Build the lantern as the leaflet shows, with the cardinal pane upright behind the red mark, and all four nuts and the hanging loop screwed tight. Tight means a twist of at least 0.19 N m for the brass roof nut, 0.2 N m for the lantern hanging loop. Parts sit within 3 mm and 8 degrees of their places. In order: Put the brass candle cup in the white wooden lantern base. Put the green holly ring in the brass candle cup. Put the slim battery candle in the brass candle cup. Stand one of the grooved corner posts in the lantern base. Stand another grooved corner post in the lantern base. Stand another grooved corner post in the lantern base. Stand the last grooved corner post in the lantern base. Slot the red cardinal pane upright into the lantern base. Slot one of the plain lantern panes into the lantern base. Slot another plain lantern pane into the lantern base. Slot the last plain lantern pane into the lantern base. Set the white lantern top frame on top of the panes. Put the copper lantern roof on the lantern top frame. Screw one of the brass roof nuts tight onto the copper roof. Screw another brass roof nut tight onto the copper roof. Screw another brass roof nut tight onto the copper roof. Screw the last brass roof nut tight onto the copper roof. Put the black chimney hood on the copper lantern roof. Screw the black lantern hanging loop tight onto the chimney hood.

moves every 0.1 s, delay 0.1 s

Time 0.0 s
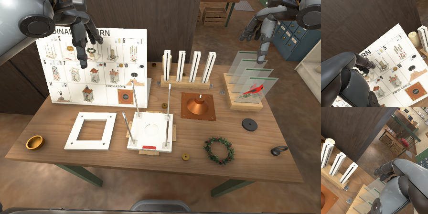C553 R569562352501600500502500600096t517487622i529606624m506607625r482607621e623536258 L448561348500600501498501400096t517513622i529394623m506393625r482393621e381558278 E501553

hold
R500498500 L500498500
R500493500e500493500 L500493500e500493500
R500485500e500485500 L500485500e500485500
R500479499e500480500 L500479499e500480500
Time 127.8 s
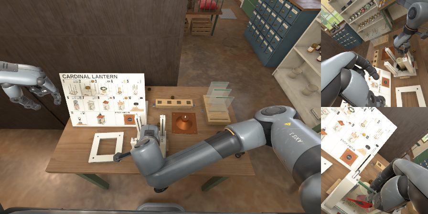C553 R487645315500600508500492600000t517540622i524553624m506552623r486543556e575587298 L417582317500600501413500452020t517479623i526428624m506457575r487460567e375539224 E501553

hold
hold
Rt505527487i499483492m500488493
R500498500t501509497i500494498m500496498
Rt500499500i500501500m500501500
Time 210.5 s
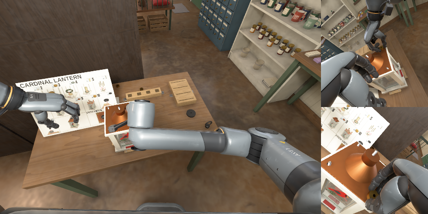C553 R474634332500600499489501599016t517529624i525561624m506562624r486542557e565602289 L418608317499600500412499452044t517484623i526423625m506423625r487460566e375530230 E501553

R501501501500540499500
R501501501500526498500
R501501500500512498500
hold
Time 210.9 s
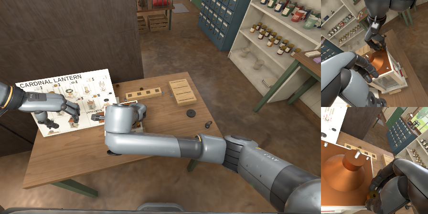C553 R475634333500600500529500596016t516529624i525560624m506562624r486542557e553605287 L418608317499600500412499452044t517484623i526423625m506423625r487460566e375530230 E501553

Rt503515496
Rm500492497
R501500500499498500500t501507498i500497499m500496498
R502500499499496500500t499500500i500500499m500501500
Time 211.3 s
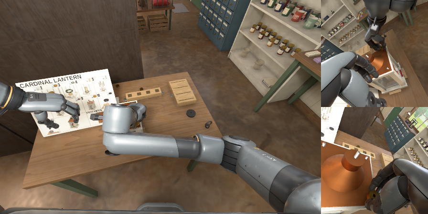C553 R475634333501600499528501596016t517529624i525561624m506562624r486542557e553605287 L418608317499600500412499452044t517484623i526423625m506423625r487460566e375530230 E501553

R502498499500486500500t499499500i500501500
R501494499500472500500t499498500i500501500m500502500
R501493499500460500500t499498500i500502500m500502500e540485510
R501495499500451500500t499497500i500503500m500503500e546479511
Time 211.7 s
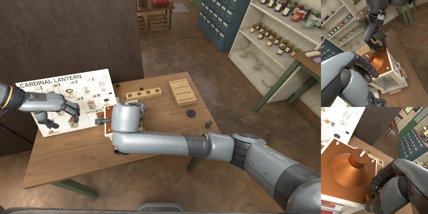C553 R475633332502600500482501598021t517526624i525563624m506564624r486542557e564602290 L418608317499600500412500452044t517484623i526423625m506423625r487460566e375531230 E501553

R501497499500447500500t500496500i501507500m500506500r500499504e545476509
R501498499499446501500t500497500r500499505
R500499499499446501500r500499505
R499499500500446501500r500499506
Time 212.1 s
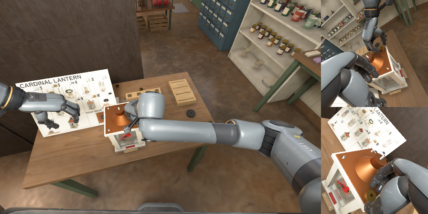C553 R475632332502600500417502555030t516523624i526570624m506570624r487541562e580590294 L418608317499600500412499452044t517484623i526423625m506423625r487460566e375530230 E501553

R500498500500447501500r500499505
R501498501499449501500r500499504
R501498501499450501500t500501500
R499498500499450501500r500500501
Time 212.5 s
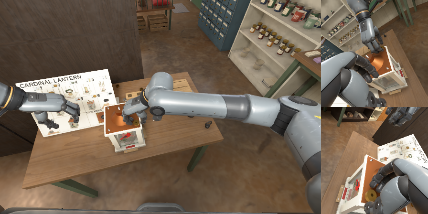C553 R475632332501600501400501492031t516523624i526570624m506570624r487540566e580575302 L418608317499600500412499452044t517484623i526423625m506423625r487460566e375530230 E501553

R499498500499449501500
R499498499499447501500
R499498499499446500500
R499499499499446500500
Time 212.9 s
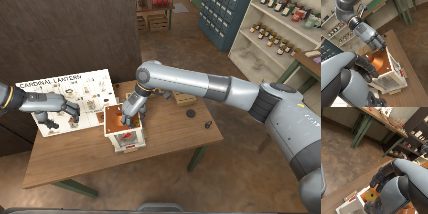C553 R475632332499600501435501424030t516524624i526570624m506570624r487540567e563573308 L418608317499600500412499452044t517484623i526423625m506423625r487460566e375530230 E501553

R499498500499449500500
R499499499500456499500
R499499499500468499500
R500499499500484499500
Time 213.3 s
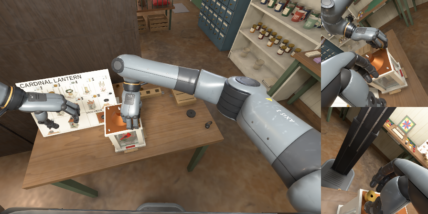C553 R475632332499600500492500400030t516524624i526570624m506570624r487540567e545570309 L418608317499600500412499452044t517484623i526423625m506423625r487460566e375530230 E501553

R501499500500495500500
hold
hold
R500504499500500499500t500505500i500497500m500496500
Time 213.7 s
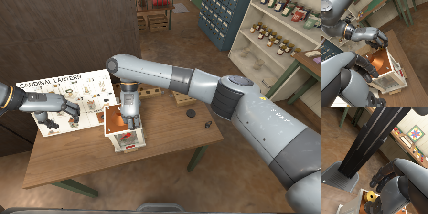C553 R475631332499600500497500400030t516524624i526570624m506570624r487540567e543569309 L418608317499600500412499452044t517484623i526423625m506423625r487460566e375530230 E501553

R500508499t500506500i500496500
R500507499m500496500
R500503500500501500500t500501500i500496500m500495500
R500501500500503500500i500496500
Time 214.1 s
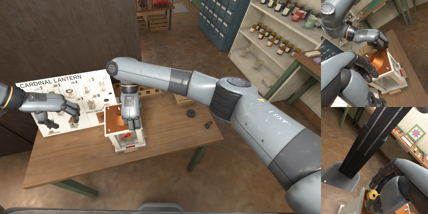C553 R475634332500600500496500400022t516528624i525566624m506565624r487540567e543570309 L418608317499600500412499452044t517484623i526423625m506423625r487460566e375530230 E501553

R500500499500505500500i500496500m500495500
R500500499500511500500i500496500m500501500e511499502
R500500500500519500500i500496500m500501500
R501500500500534500500i500496500
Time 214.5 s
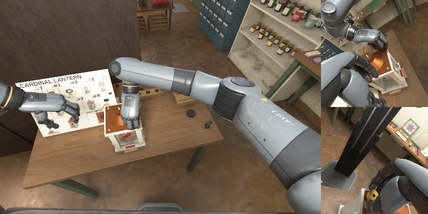C553 R475634332500600500479500402020t516527624i525562625m506564625r487540567e547571309 L418608317499600500412500452044t517484623i526423625m506423625r487460566e375530230 E501553

R501501500500549500500t501508498i500498499m500496499
R501501500500555500500t501513497i500496498m500493498r500500497e555509493
R500500500500556501500t502517495i500494497m500491497
R500500500500553501500i499493498
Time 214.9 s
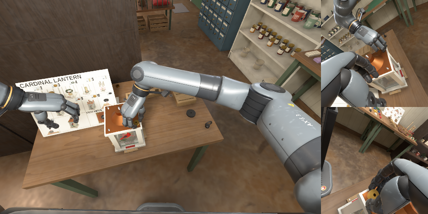C553 R475634332501600500417501445016t516530623i525562624m506563625r487540564e568574306 L418608317499600500412499452044t517484623i526423625m506423625r487460566e375530230 E501553

R500500500501549501500r500500497
R500500501501547501500m500491496r500500497
R500500501500547501500
R500501500500548500500i499492497r500500497
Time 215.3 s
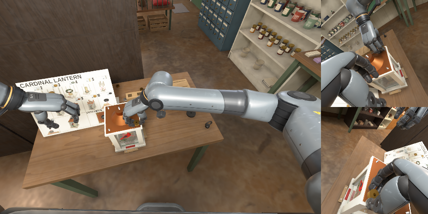C553 R475634332501600499401501514015t517531623i525562624m506563624r487540561e582577301 L418608317499600500412500452044t517484623i526423625m506423625r487460566e375530230 E501553

R499501500500551500500
R499501501501555500500
R500501501501557500500r500501498
R500501501501557500500
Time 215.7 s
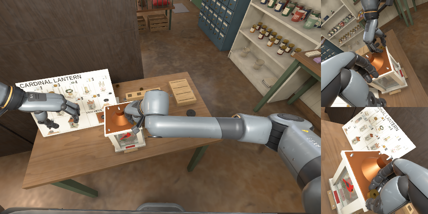C553 R475635332500600499441501581015t517530623i525562624m506563624r487541559e577593293 L418608317499600500412499452044t517484623i526423625m506423625r487460566e375530230 E501553

R501501502500557499500
R501501502500555499500m500492497r500501499
R501500501500546499500e455514493
R501500500500533498500
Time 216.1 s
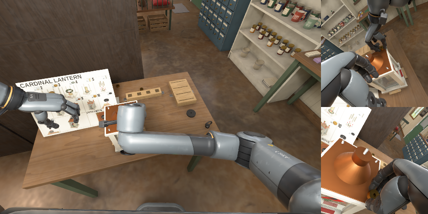C553 R475635332499600499521501598015t517530623i525561624m506562624r487542557e559604289 L418608317499600500412499452044t517484623i526423625m506423625r487460566e375530230 E501553

R501500500500517498500
Rt501514496i500494498r500501499
Rt501510497i500496499m500494498
Rt501512497i500495499
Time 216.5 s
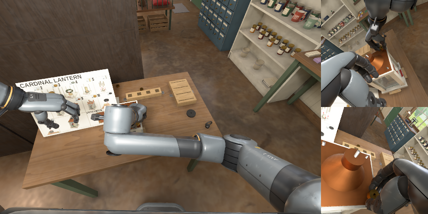C553 R475635332500600499530501595016t517530623i525561624m506562624r486543556e553604288 L418608317499600500412499452044t517484623i526423625m506423625r487460566e375530230 E501553

R502500500500499500500t501508498i500496499m500496498
R502499500500497500500t500502500i500499500m500499500
R502497500500491500500t500499500i500501500m500501500
R501494499500477500500t500499500i500502500m500502500
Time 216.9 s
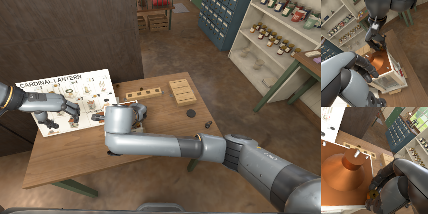C553 R475635332500600499524500597018t517528624i525562624m506563625r486543556e556604288 L418608317499600500412500452044t517484623i526423625m506423625r487460566e375530230 E501553

R501493499500463500500t500499500i500502500
R501494499500454500500t500498500i500502500m500503500e544481510
R501497499500448500500t500496500i500505500m500505500r500499503e546476510
R500499499499446500500m500505500r500498506
